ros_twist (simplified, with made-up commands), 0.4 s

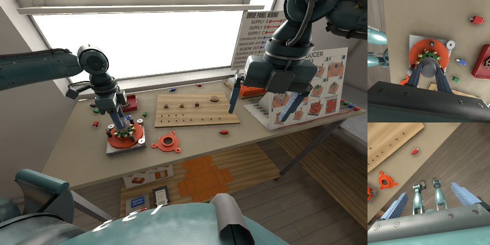R 408 -86 219, 0 0 -100, 0 -100 0, 110. L 395 337 102, 0 0 -100, 89 46 0, 35. Base. Camera 109 22 425, 71 19 -68, 26 -97 0

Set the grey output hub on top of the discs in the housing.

right_twist: {linear: {x: 0.000, y: 0.000, z: 0.000}, angular: {x: 0.00, y: 0.00, z: 0.00}}
right_gripper: {position: 0.110}
left_twist: {linear: {x: 0.000, y: 0.000, z: -0.024}, angular: {x: 0.00, y: 0.00, z: 0.00}}
left_gripper: {position: 0.029}
cmd_vel: {linear: {x: 0.000, y: 0.000}, angular: {z: 0.000}}
